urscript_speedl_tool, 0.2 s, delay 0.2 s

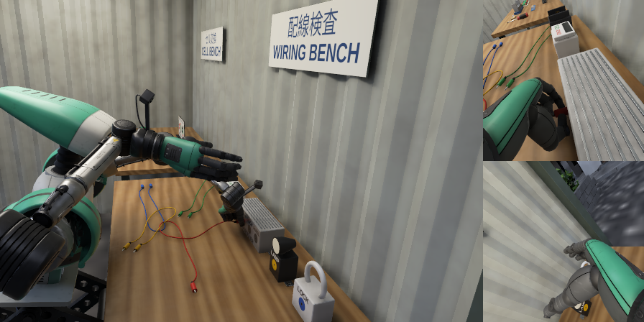R -35 218 748, 76 21 61, 61 8 -79, 96, tips 15 -12 123, 21 106 124, 4 106 125, -13 107 122, -28 104 102. L 26 595 1113, 34 92 17, 44 0 -90, 0, tips 14 -36 105, 18 -58 108, 6 -45 63, -10 -43 56, -22 -41 51. Base. Camera 625, 2 30 95, 100 -5 0

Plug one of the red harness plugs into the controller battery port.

speedl(in_tool([0.000, 0.000, 0.000, 0.00, 0.00, 0.00]), a=5) # right
rq_move(0) # right
set_thumb([0.000, 0.000, 0.000]) # right
set_index([0.000, 0.000, 0.000]) # right
set_middle([0.000, 0.000, 0.000]) # right
set_ring([0.000, 0.000, 0.000]) # right
set_little([0.000, 0.000, 0.000]) # right
speedl(in_tool([-0.003, -0.002, -0.003, -0.02, 0.00, 0.05]), a=5) # left
rq_move(253) # left
set_thumb([-0.003, 0.003, 0.005]) # left
set_index([-0.002, -0.002, 0.007]) # left
set_middle([0.000, 0.000, 0.000]) # left
set_ring([0.000, 0.000, 0.000]) # left
set_little([0.000, 0.000, 0.000]) # left
set_base([0.000, 0.000, 0.00])
